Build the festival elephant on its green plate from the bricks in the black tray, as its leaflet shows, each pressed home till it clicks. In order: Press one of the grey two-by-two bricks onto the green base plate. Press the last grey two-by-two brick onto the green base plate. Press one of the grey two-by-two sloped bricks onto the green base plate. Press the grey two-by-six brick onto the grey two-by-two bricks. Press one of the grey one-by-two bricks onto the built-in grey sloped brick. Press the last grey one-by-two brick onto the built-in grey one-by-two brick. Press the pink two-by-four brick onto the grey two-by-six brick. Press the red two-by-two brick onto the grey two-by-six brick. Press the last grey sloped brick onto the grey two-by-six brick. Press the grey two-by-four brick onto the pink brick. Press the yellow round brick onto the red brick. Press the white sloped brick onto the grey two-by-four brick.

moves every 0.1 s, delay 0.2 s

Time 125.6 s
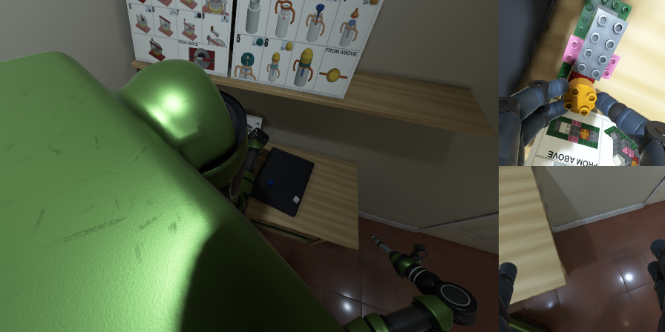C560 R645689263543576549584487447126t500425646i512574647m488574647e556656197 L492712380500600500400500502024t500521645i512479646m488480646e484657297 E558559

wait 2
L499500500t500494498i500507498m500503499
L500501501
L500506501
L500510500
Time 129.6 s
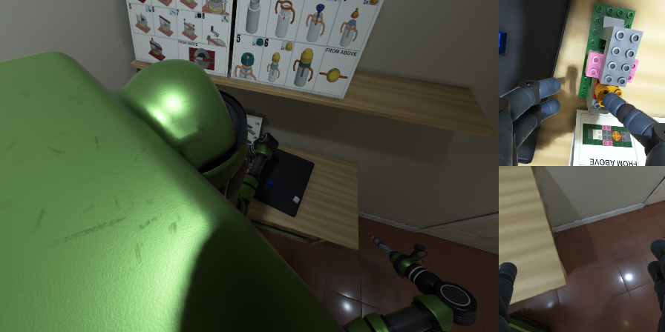C560 R645689263543576549584487447126t500425646i512574647m488574647e556656197 L506710371494600499408495539041t500530646i512471646m488472646e483657289 E558559

L567520451495560500500
L568520451496560499500
L570519450497559500500
L571518449497559501500
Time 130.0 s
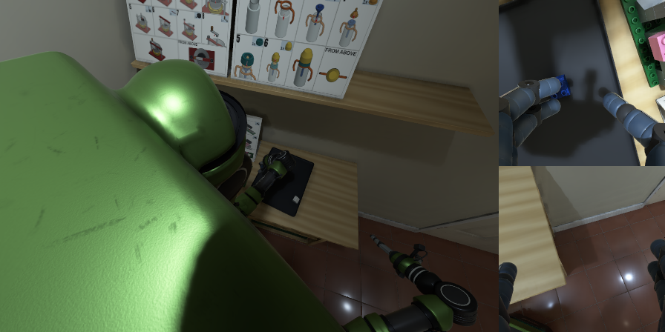C559 R645689263543576549584487447126t500425646i512574647m488574647e556656197 L524714359490599499444495582041t500530646i512471646m488472646e479658284 E558559

L571518450498559502500
L570519451498559502500
L562519457498553501500
L549516465499542500500
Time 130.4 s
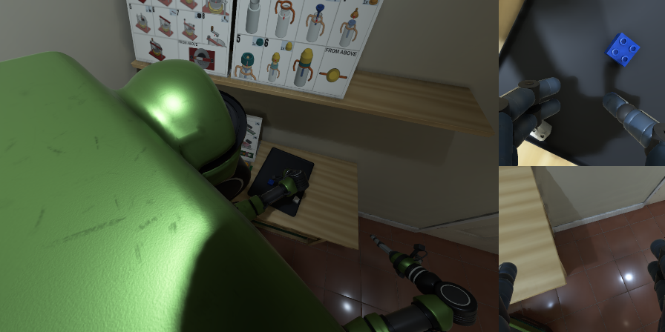C559 R645689263543576549584487447126t500425646i512574647m488574647e556656197 L550721342487599503513498599041t500530646i512471646m488472646e478658283 E558559

L532511476499528499500
L517506487499516498500
hold
hold
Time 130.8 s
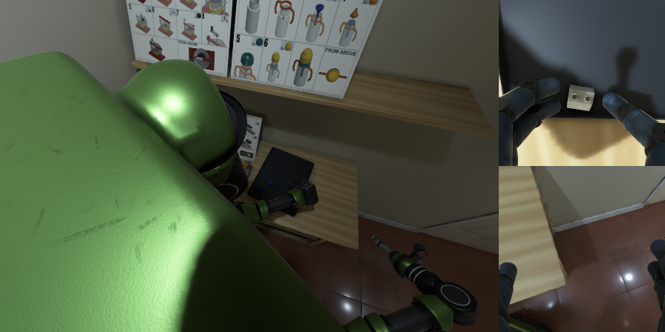C559 R645689263543576549584487447126t500425646i512574647m488574647e555656197 L565726331488599508555500583041t500530646i512471646m488472646e480658285 E558559

hold
hold
hold
hold
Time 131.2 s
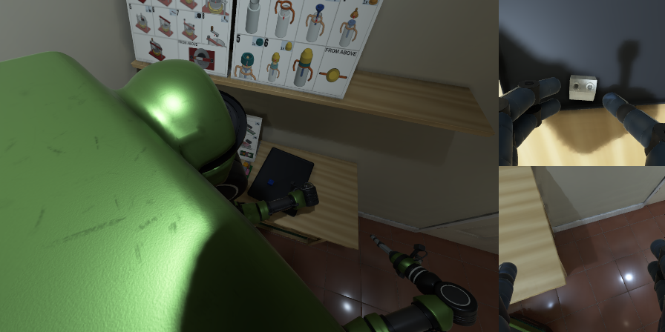C559 R645689263543576549584487447126t500425646i512574647m488574647e556656197 L566726330490599508559500581041t500530646i512471646m488472646e481658284 E558559

hold
L499500500
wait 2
L499504501
L499508501
L499515501500499500500
L499519501
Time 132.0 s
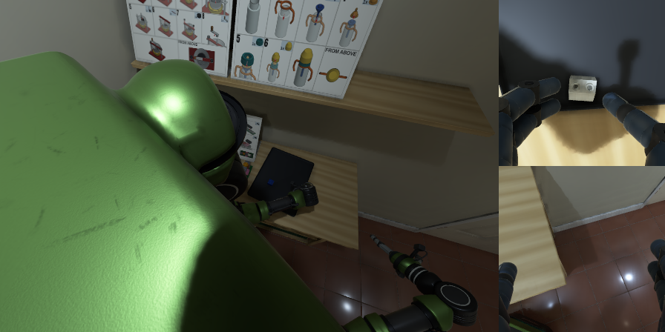C559 R645689263543576549584487447126t500425646i512574647m488574647e556656197 L566727331490599508558500581041t500530646i512471646m488472646e481658285 E558559

L499519501
L499515500t500495500i500504500m500504500
L499509500i500510500m500505500
Lt500494500i500505500
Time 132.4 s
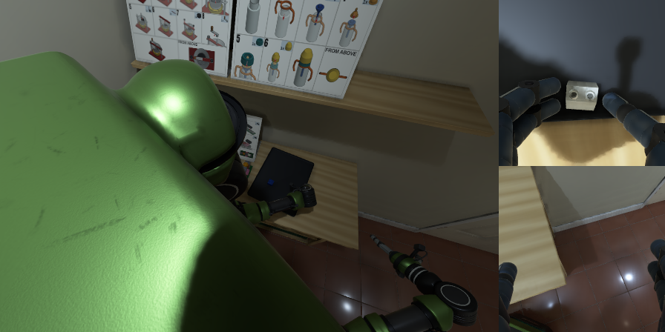C559 R645689263542576549584487447126t500425646i512574647m488574647e556656197 L566733331490599507558500582040t500529646i512471646m488472647e482658285 E558559

Lt500494500i500505500m500505500
Li500504500m500505500
Lt500499500i500501500m500501500
Lt500489496i500508498m500507498
Lt500480492i500515495m500514495
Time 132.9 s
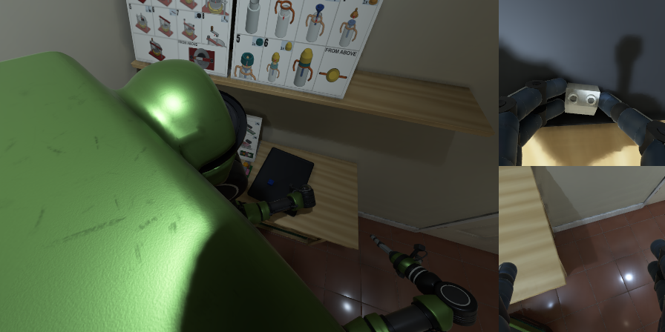C559 R645689263543576549584487447126t500425646i512574647m488574647e556656197 L566734331490599507558500582029t500523646i512478647m488477647e482658285 E558559

L499499500t500478490i500517494m500516494
L499493500t500480492i500518494m500517495
L499486500
L499478499m500518494
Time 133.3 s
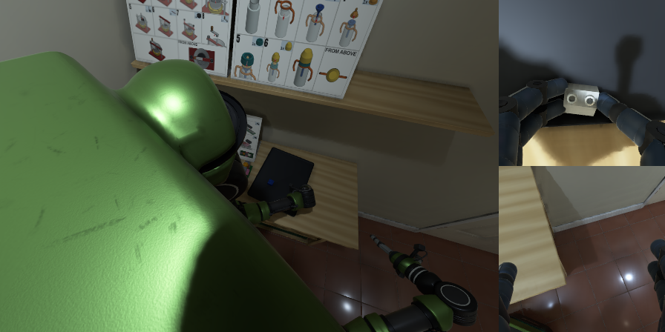C559 R645689263542576549584487447126t500425646i512574647m488574647e556656197 L566734331490599507558500582026t500521644i512478647m488477646e482658285 E558559

L500475499
L499481499
hold
L499496500
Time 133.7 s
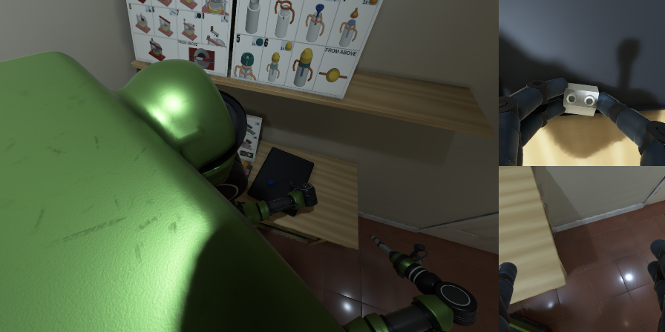C559 R645689263543576549584487447126t500425646i512574647m488574647e556656197 L566727331490599508558500582026t500521644i512478647m488477647e481658285 E558559

hold
hold
hold
L496497501498495499500
L492496504496488496500
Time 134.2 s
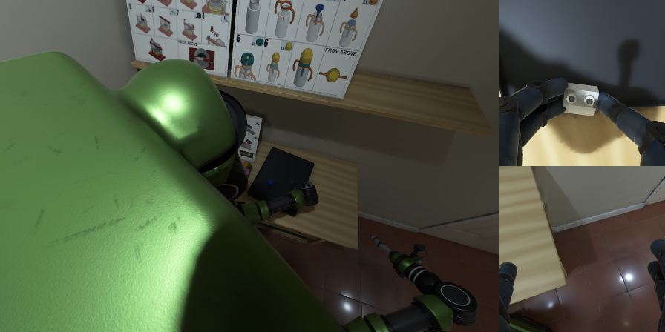C559 R645689263542576549584487447126t500425646i512574647m488574647e556656197 L566727331490599507558500582026t500521644i512478647m488477647e481658285 E558559

L484494508491474491500
L477494512486461487500
L473493516483451484500
L471492518483446482500
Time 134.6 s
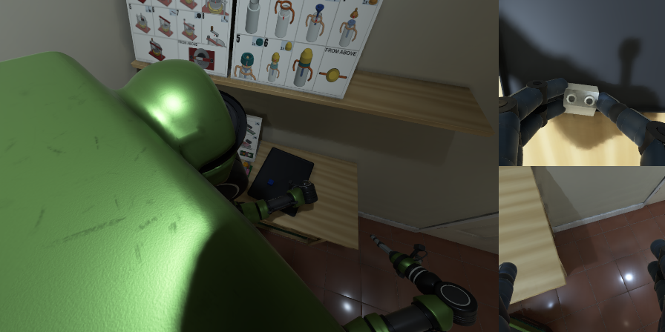C559 R645689263542576549584487447126t500425646i512574647m488574647e555656197 L563725333495600500544502590026t500521644i512478647m488477647e478658284 E558559

L470492518483444482500
L469492517484442482500
L468492516484442483500
L468493515485441484500
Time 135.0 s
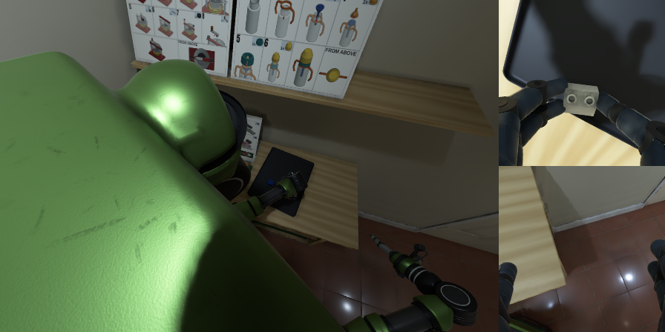C559 R645689263542576549584487447126t500425646i512574647m488574647e556656197 L555723337520597485488518598026t500521644i512478647m488477647e474657280 E558559

L467493515485441485500t500482494m500517494
L467493514486441486500
L466492513486440487500
L466492513486440488500
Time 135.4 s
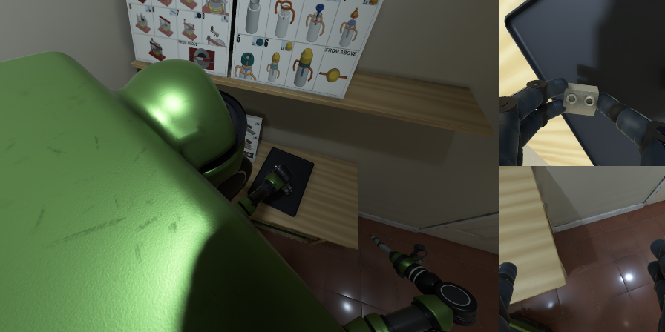C559 R645689263542576549584487447126t500425646i512574647m488574647e556656197 L546721343546588490438540567026t500521645i512478647m488478646e470657274 E558559

L466490513486440490500t500482493i500517494
L466490512485440491500m500516495
L467488513485439492500i500516494
L467488513485439493500
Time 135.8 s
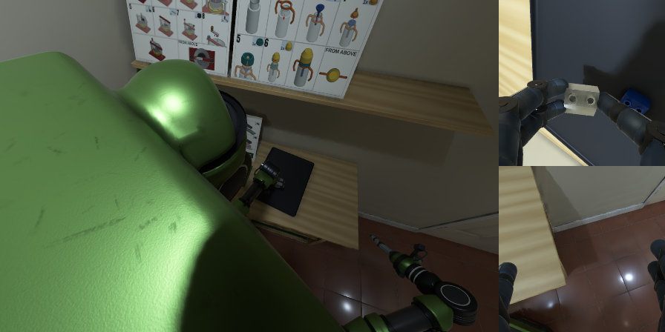C559 R645689263543576549584487447126t500425646i512574647m488574647e556656197 L536718347557581512418556510026t500521645i512479647m488478646e469656268 E558559

L467486514485439494500
L467485515485439495500
L466485515485439495500
L466485516485439496500
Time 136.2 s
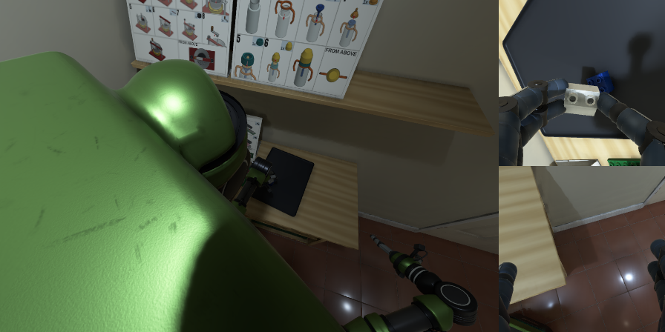C559 R645689263542576549584487447126t500425646i512574647m488574647e556656197 L525714352547581535437559449026t500521645i512479646m488478646e470655265 E558559

L464487516484439496500
L464489516483440496500
L462492516483440495500
L462495516483440494500
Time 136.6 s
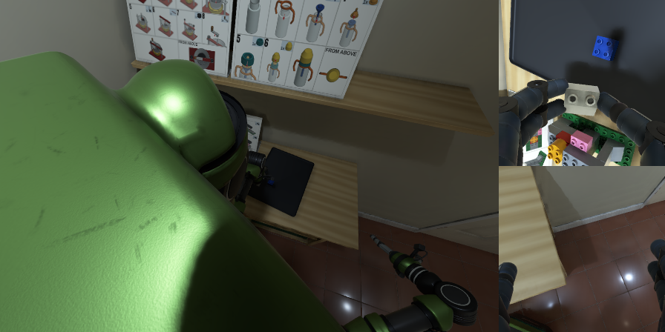C559 R645689263543576549584487447126t500425646i512574647m488574647e556656197 L514710358523586545489548413026t500521645i512479646m488478646e474656267 E558559

L460500515482440492500
L460503514482440490500
L460506512482441489500
L462507511483443488500
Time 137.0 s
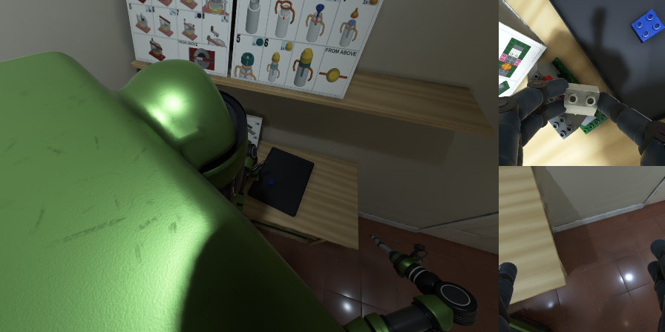C559 R645689263542576549584487447126t500425646i512574647m488574647e556656197 L501709363502593535550530418026t500521645i512479646m488478646e478657273 E558559

L469507508486453489500
L477505505489464491500
L486503502494479495500
L493501501497489498500
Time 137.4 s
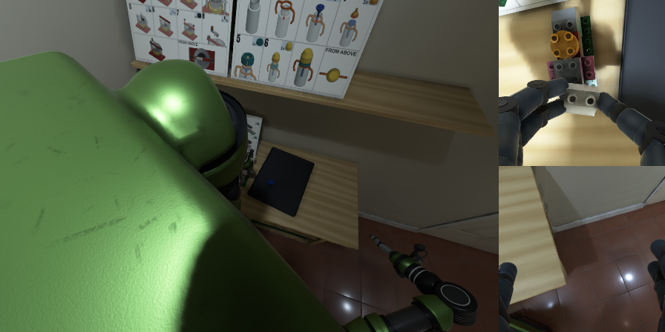C559 R645689263543576549584487447126t500425646i512574647m488574647e556656197 L491711365498598519588511453026t500521645i512479646m488478646e480657277 E558559

hold
L499500499500499500500
hold
hold
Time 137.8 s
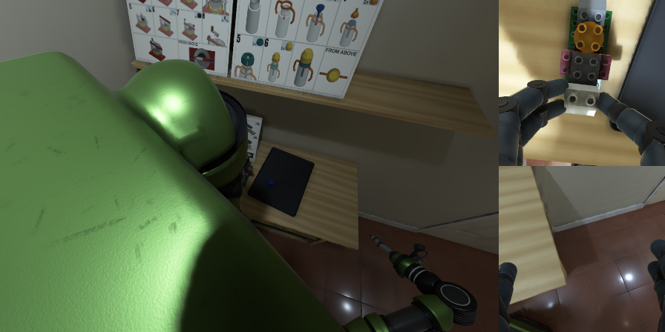C559 R645689263543576549584487447126t500425646i512574647m488574647e556656197 L488712366499599513595505470026t500521645i512479646m488478646e480657278 E558559

hold
L499502499500500499500
L499504499499500498500t500483494i500517494
L499506499
L499506500
L499509499
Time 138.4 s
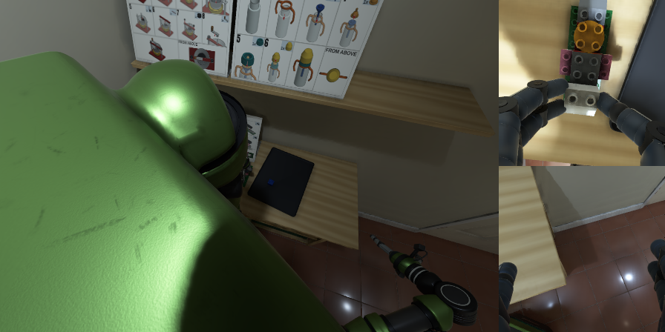C559 R645689263543576549584487447126t500425646i512574647m488574647e556656197 L488713366501599513595503470026t500521645i512479646m488478646e480657278 E558559

L499511499
L499511499
L499512499
L500510499
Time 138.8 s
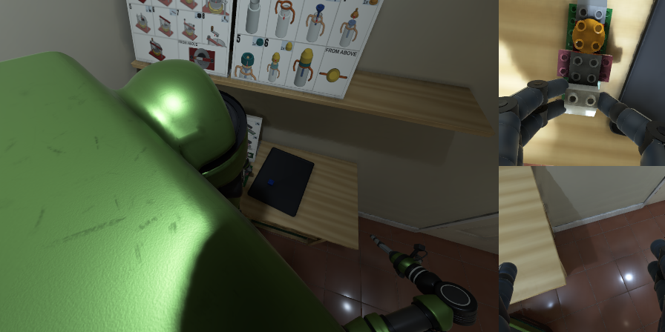C559 R645689263543576549584487447126t500425646i512574647m488574647e556656197 L488715366501599513595503470026t500521645i512479646m488478646e480658279 E558559

L500510499
Lt500479492i500516495
hold
Lt500478491i500517494m500517494
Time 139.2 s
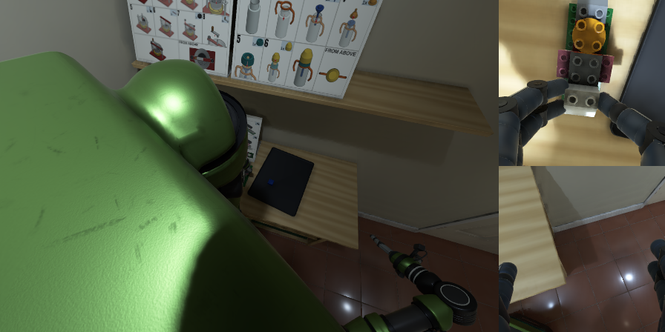C559 R645690264542576549584488447126t500425646i512574647m488574647e556656198 L488715367501599513595503470026t500521645i512479646m488478646e480658280 E558559

Li500518494
L499507499t500478491i500519494m500518494
L499502499500500500500t500476490i500520493m500520494
L499500499t500488496i500511498m500510498
L499500499t500501500i500501500m500501500
Lt500502500i500499500m500499500
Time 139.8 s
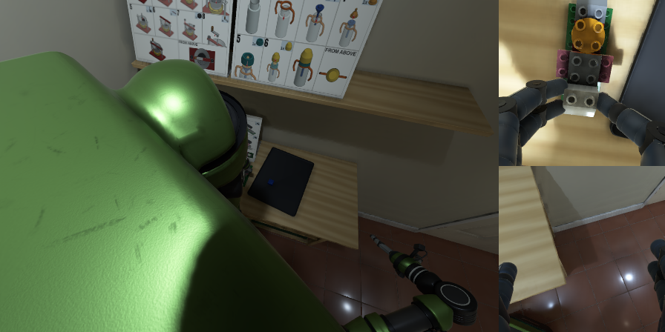C559 R645689263542576549584488447126t500425646i512574647m488574647e556656197 L488715366501599514595503470026t500520644i512478646m488477646e480658279 E558559

L499500499t500502500i500497500m500497500
L499500499t500501500
hold
L499496500t500503500i500497500m500498500
L499491500
L498481498503500499500t500509500i500493500m500494500
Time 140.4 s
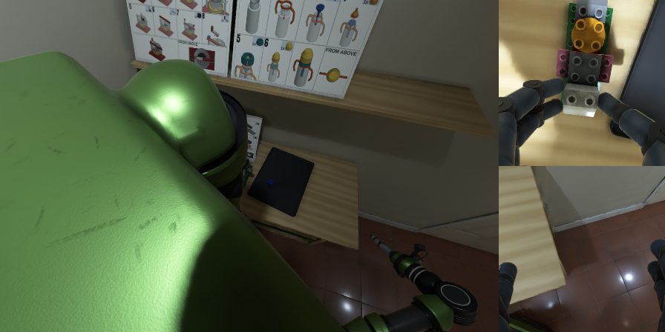C559 R645689263543576549584487447126t500425646i512574647m488574647e556656197 L488715366501599513595503470032t500523644i512475646m488474646e480657278 E558559

L496470494508500499500t500517501i500485500m500485500
L493463487520501498500t500519501i500483500m500482500
L488461479534501498500t500515501i500486500m500486500
L485461473546500498500
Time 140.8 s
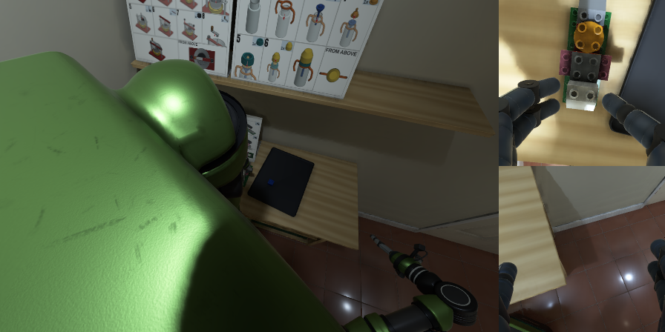C560 R645689263543576549584487447126t500425646i512574647m488574647e556656197 L487709365502598518595504470053t500535645i512465647m488466647e481657273 E558559

L483461469552499499500
L484464471549498501500
L487472478539497503500
L491481486526497503500
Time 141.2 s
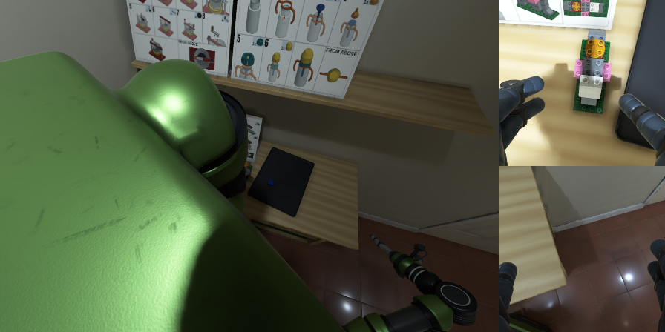C559 R645689263543576549584487447126t500425646i512574647m488574647e556656197 L484698360505584555596512473074t500546646i512455647m488455646e490651252 E558559

L494491494514498502500
L496496498
hold
hold
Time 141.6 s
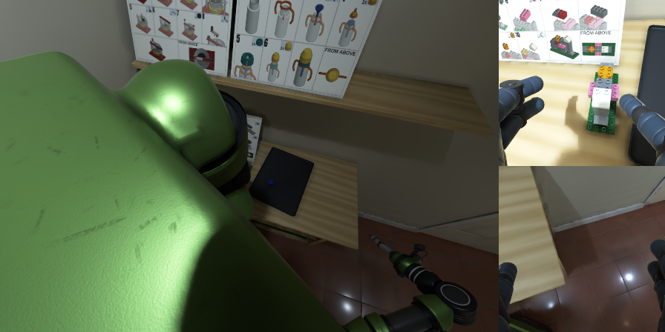C559 R645690264542576549584488447126t500425646i512574647m488574647e556656198 L480690355501560580596523482074t500546646i512455647m488455646e505642240 E558559

hold
hold
hold
L499501499
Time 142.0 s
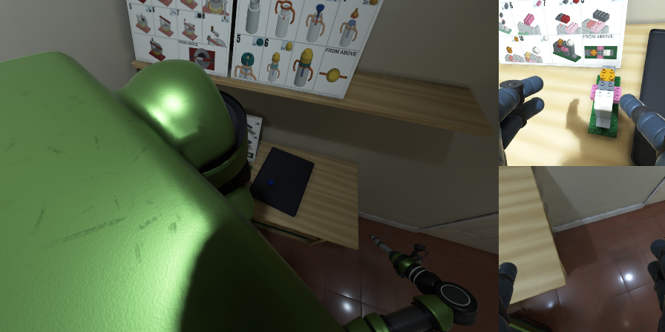C559 R645689263543576549584487447126t500425646i512574647m488574647e556656197 L480690355501558581596523482074t500546646i512455647m488455646e507642240 E558559

hold
L499501499
hold
hold
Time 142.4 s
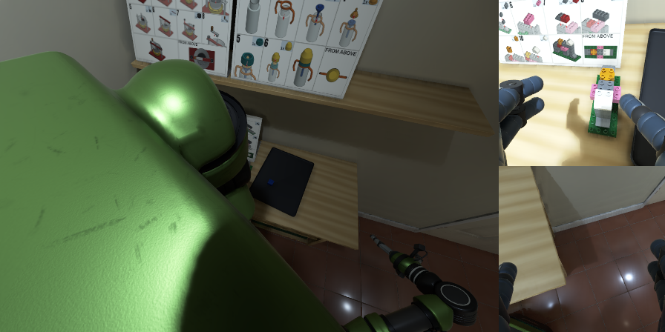C559 R645689263542576549584487447126t500425646i512574647m488574647e556656197 L480690355501558581596524482074t500546646i512455647m488455646e507642240 E558559

L499500500
hold
hold
hold
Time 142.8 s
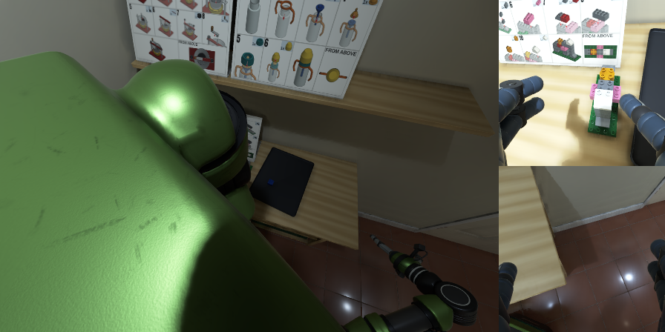C559 R645689263542576549584487447126t500425646i512574647m488574647e556656197 L480690355501558581596523483074t500546646i512455647m488455646e507642240 E558559

hold
hold
hold
hold
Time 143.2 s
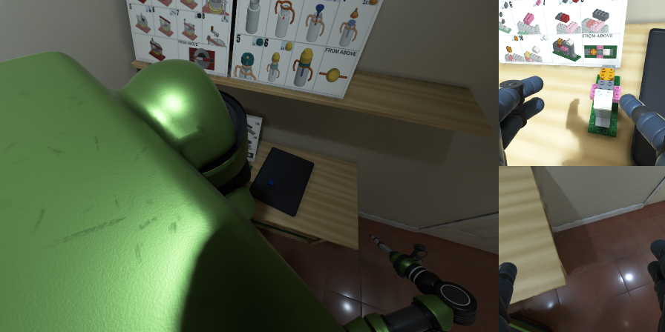C559 R645689263542576549584487447126t500425646i512574647m488574647e556656197 L480690355501558581596524482074t500546646i512455647m488455646e507642240 E558559

done
